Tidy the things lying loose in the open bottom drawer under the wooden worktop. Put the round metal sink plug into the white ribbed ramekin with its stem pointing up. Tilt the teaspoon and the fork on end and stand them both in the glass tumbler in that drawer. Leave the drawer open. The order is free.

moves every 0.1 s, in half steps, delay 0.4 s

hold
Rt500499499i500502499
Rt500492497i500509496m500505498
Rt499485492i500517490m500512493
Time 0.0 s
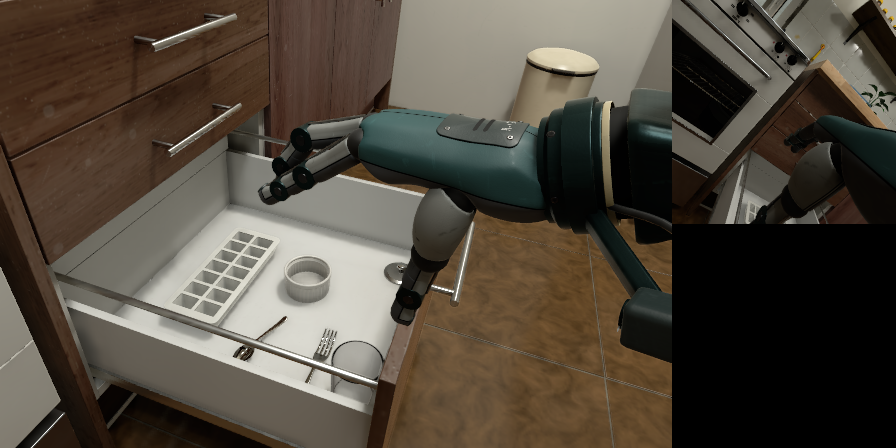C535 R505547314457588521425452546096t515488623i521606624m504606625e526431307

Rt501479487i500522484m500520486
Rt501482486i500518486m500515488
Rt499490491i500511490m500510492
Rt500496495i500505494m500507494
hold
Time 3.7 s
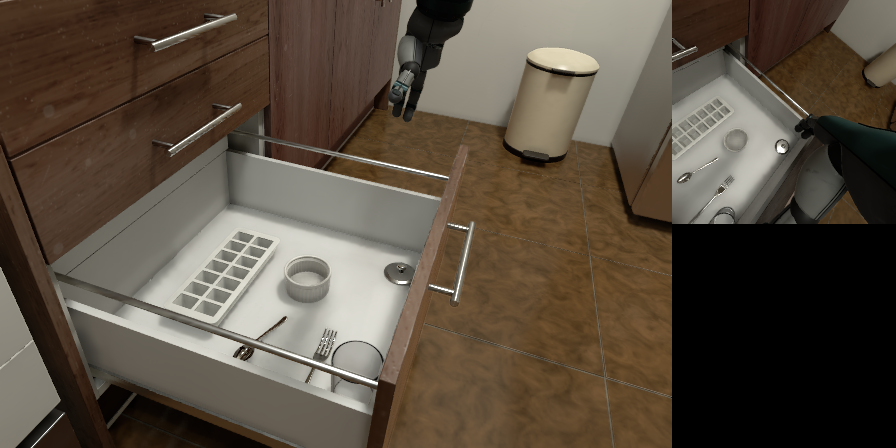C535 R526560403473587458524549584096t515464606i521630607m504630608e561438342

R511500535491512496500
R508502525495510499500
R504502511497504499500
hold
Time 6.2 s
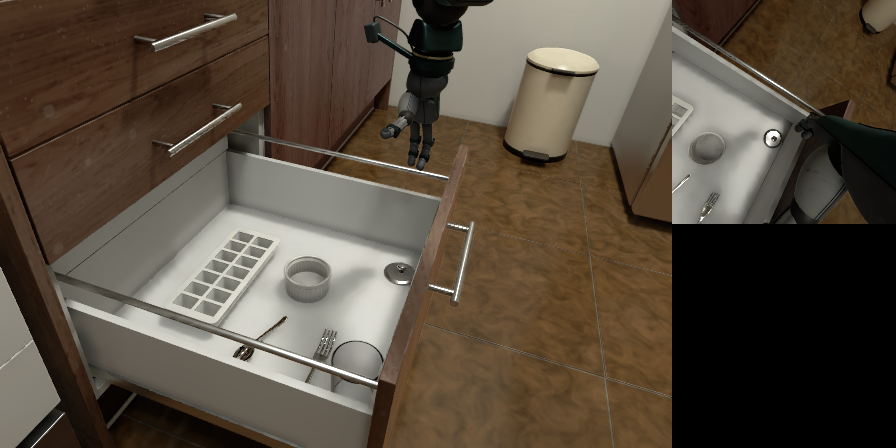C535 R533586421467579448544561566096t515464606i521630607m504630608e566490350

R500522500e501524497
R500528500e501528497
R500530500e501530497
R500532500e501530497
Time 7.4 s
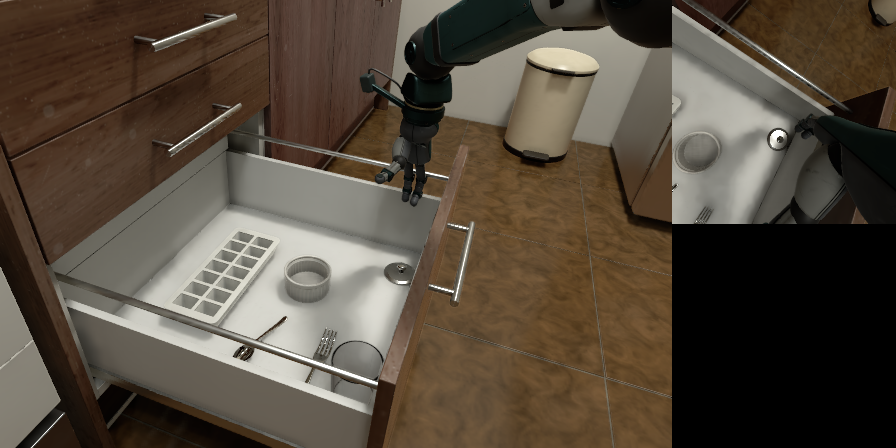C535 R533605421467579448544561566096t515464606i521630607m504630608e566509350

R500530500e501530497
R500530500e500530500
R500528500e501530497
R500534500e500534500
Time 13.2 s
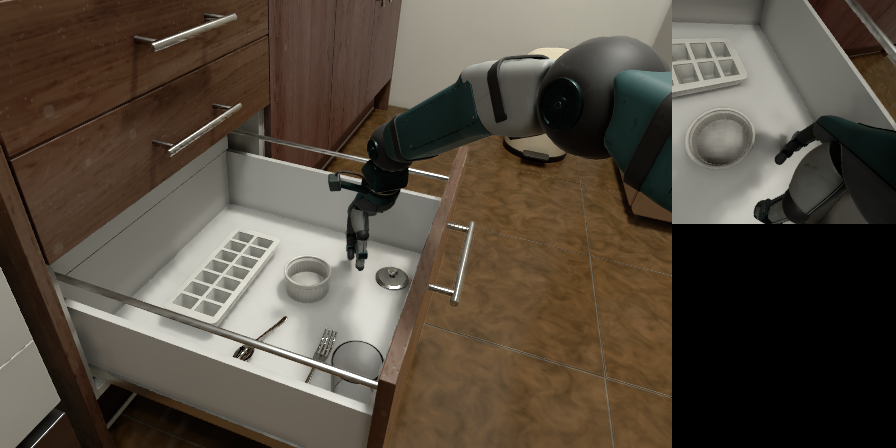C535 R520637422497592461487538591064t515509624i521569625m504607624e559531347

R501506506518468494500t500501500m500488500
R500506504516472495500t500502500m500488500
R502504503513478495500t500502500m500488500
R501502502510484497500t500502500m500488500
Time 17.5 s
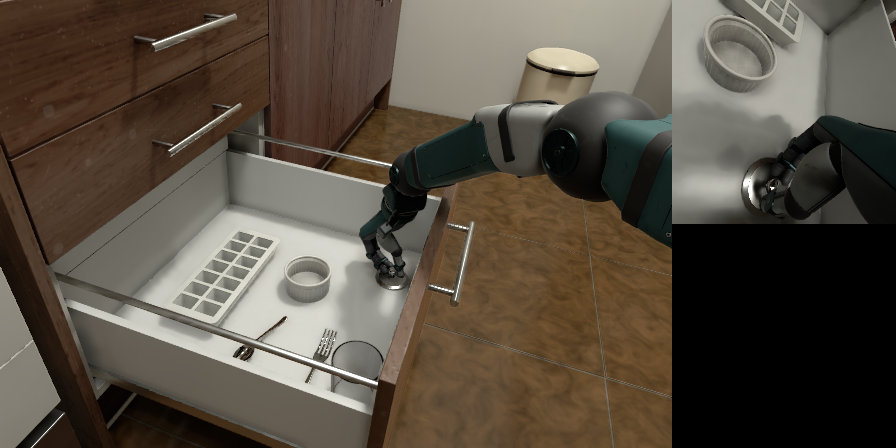C535 R537650430533593484439534572016t513516625i521548622m505546620e565543350

hold
Rm500496497
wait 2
R498490501
R498480501
R497470499
R492464498
R477456493503496501500
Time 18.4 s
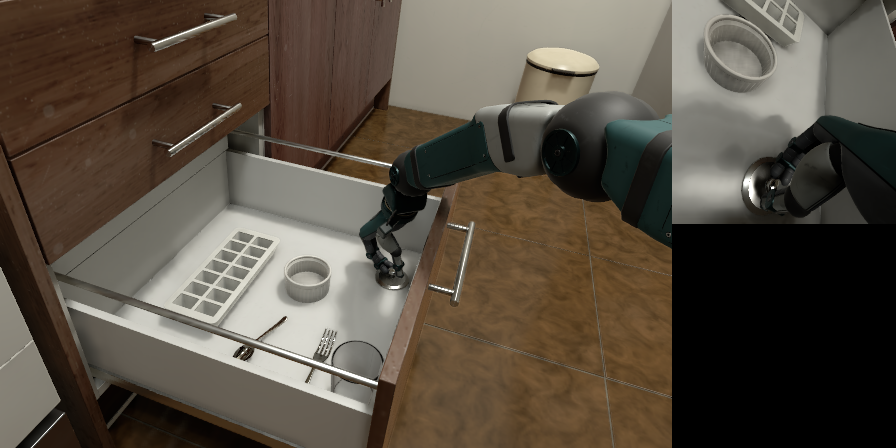C535 R537650430533593483439534572015t513517625i521549622m506547619e565543350

R458452488505492501500
R433456481509490504500
R410468474510486506500
R399476471511484507500
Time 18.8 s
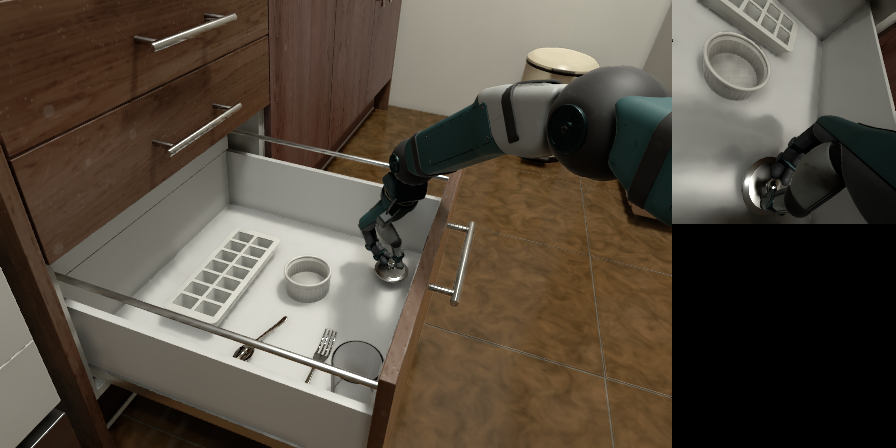C535 R534642429533593485438533571015t513517625i521549622m506547619e563535349

R399480471511484507500
R407486472511486507500
R419490476509488507500
R435496480508490505500
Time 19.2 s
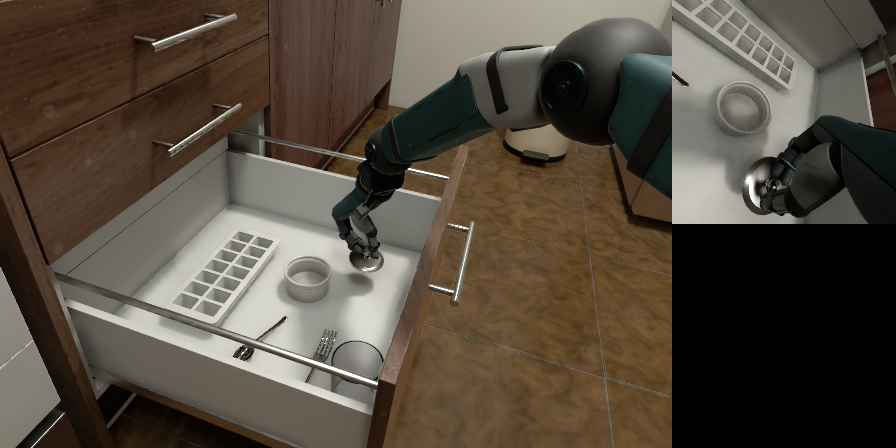C535 R520635426531595493432527568015t513517625i521549622m506547619e558528346

R450500486505492504500
R465506488504496502500
R477510493502498503500
R488510495
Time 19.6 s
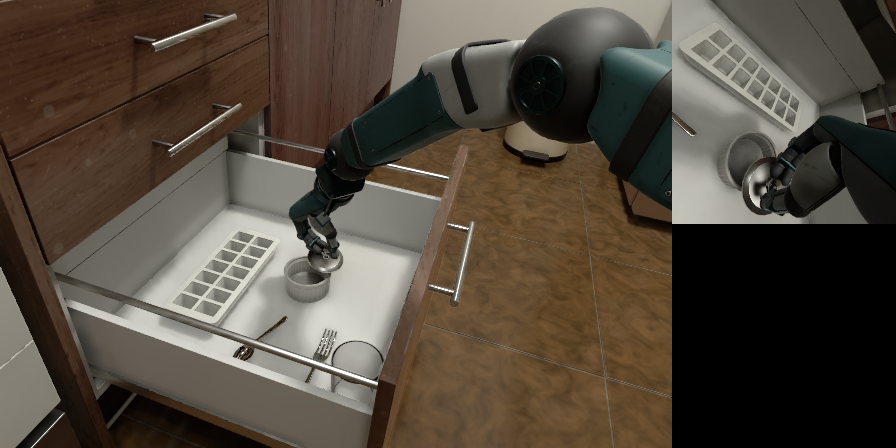C535 R502632421527596503424519562015t513517625i521549622m506547619e550526342

hold
hold
hold
R503502501500502500500
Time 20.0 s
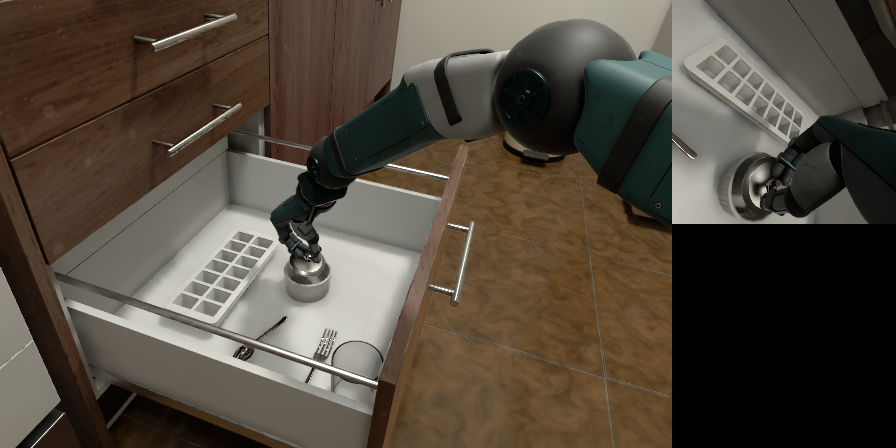C535 R495634419525597506422516561015t513517625i521549622m506547619e547528340

R504506502498504501500
R504514502496506500500
R504520502494508501500
R504530502496508500500
R504536502
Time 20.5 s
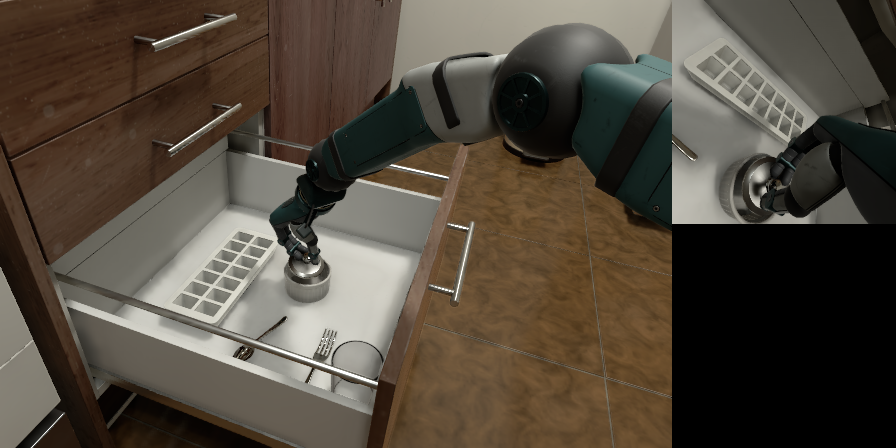C535 R495634419524597506423516561015t513517625i521549622m506547619e547528340

R503534501498502501500
R501526502
R500520500
R500514500
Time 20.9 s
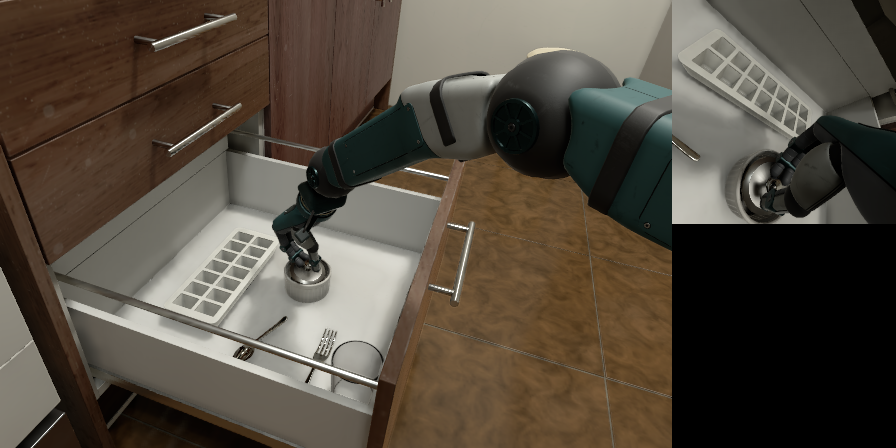C535 R496640419524597501426518564015t513517625i521549622m506547619e547533341

R500506500500500500500
hold
hold
Rt497488499i500502501m500503502
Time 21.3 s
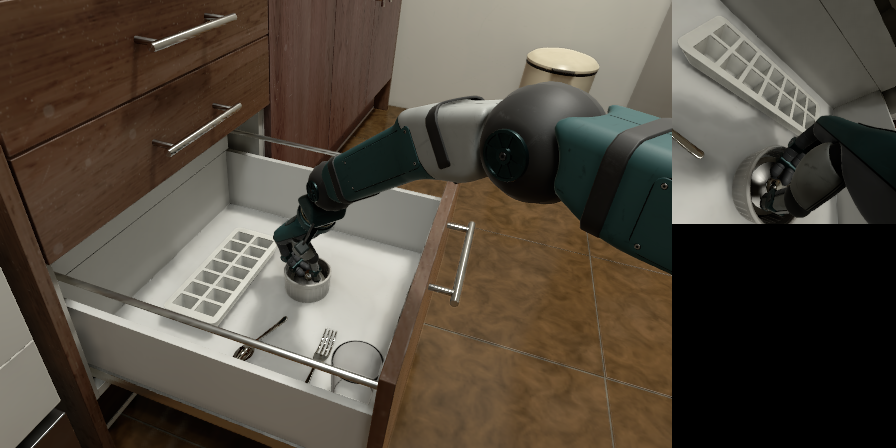C535 R496645419524597501426518565015t513517625i521549622m506547619e547539341

Rt497489499
Rt497489499m500504503
Rt498490499i500501501m501504503
Rt499492499m501505503
Rt500492499m501506503
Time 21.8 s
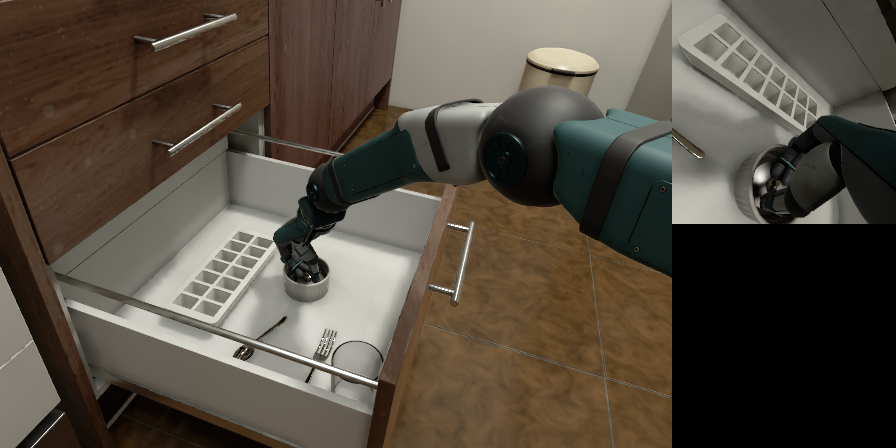C535 R496645419524597501426518565016t513516625i521549622m506546619e547540341

Rt500491499m501506503
Rt500489500
hold
Rt500488500
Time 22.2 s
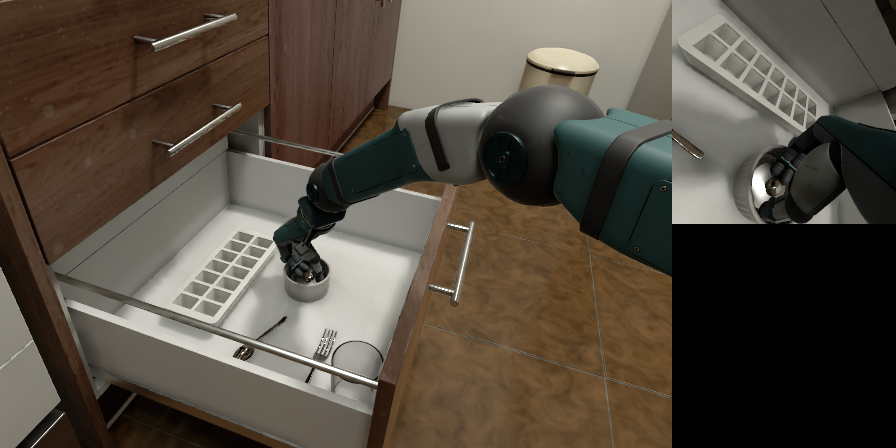C535 R496645420524597501426517565024t510510625i521551624m506547621e547540341

hold
hold
Rt503504499m500502500
Rt503504499m500503500
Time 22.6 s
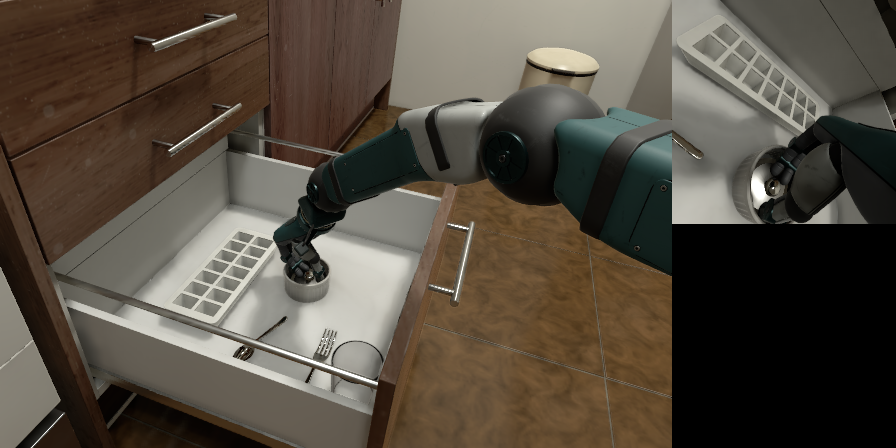C535 R496645420524597501426517565025t510509625i521551624m506547621e547540341

Rm500504501
hold
Rm500504502
Rm500502502
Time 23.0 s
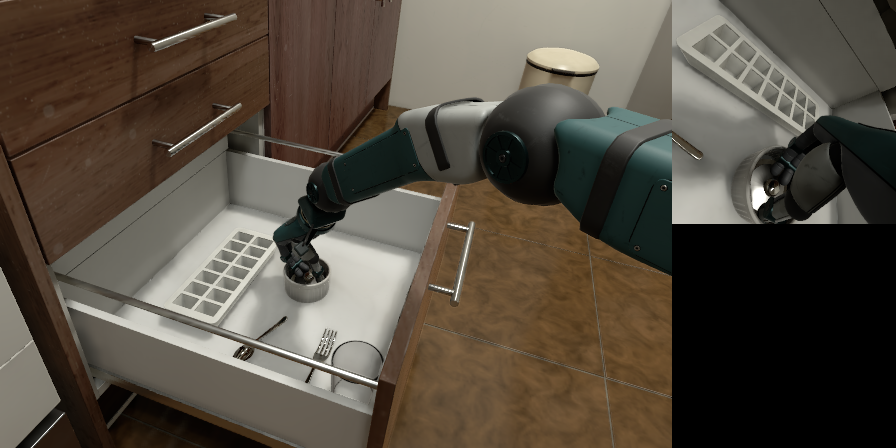C535 R496645420524597501426517565026t511508625i521551624m506547621e547540341

Rm500501502
Rm500499501
Rm500497500
Rm500497499
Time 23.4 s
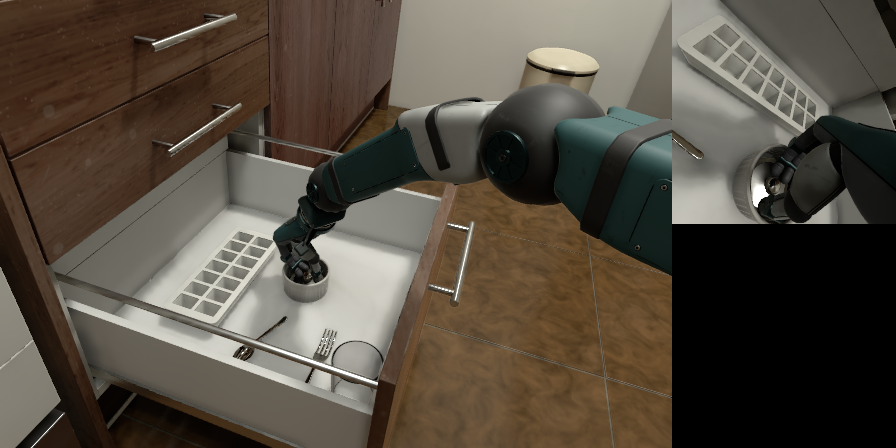C535 R496645420524597501426517565023t513512624i521551624m506549621e547540341

R502504499
hold
hold
R502498499
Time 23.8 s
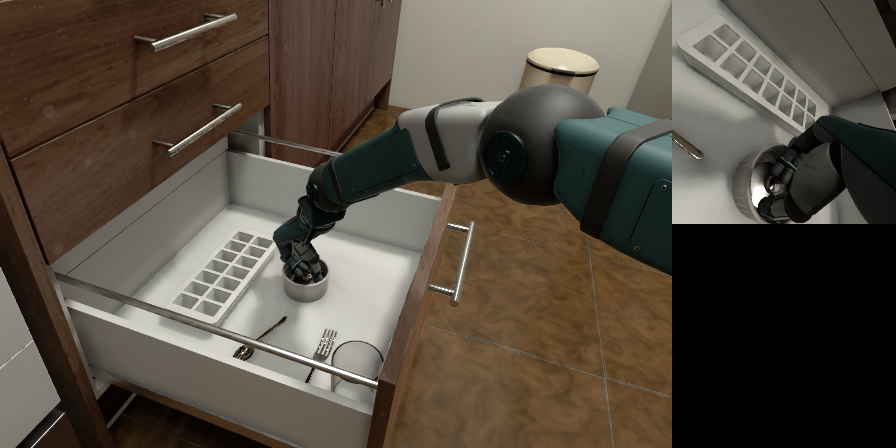C535 R496645420524597501426517565022t513512624i521551624m506548622e547540341

R502490499
R500482500
R500476500
R497470495498502501500
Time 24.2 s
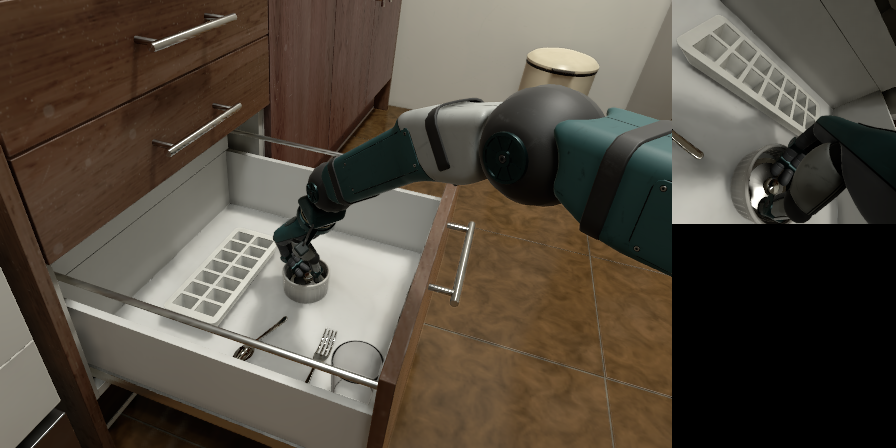C535 R496645420524597501426517565022t513512624i521551624m506547621e547540341

R494460490499504503500i500501500
R488466484500506504500
R484478477500508507500
R482490473498510508500
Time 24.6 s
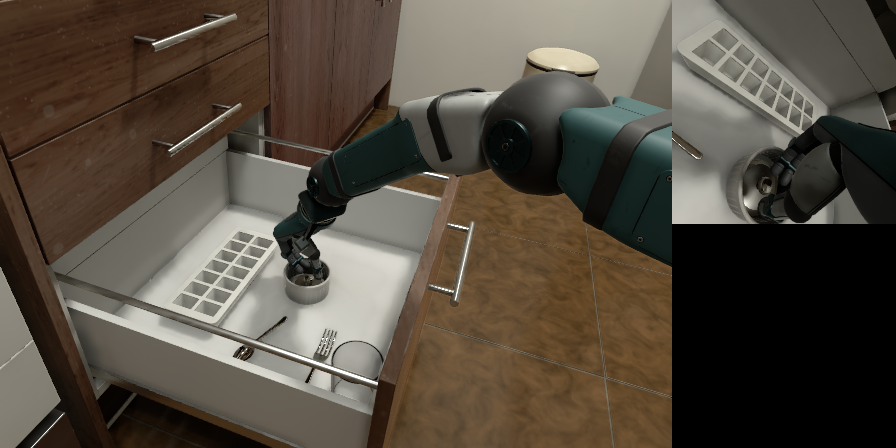C535 R496641419524597500426518565022t513512624i521551624m506547621e547535341

R483496475498508508500
R490500483499506505500
R495500491
hold
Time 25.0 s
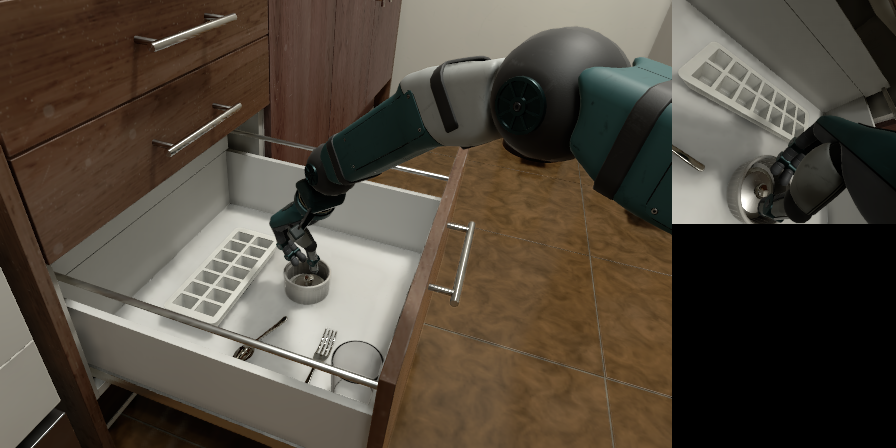C535 R494636416520598499428515568022t513512624i521552624m506547621e546528340

hold
hold
Rt500498500i500506502m500499498
Rt501491501i500522505m499493488
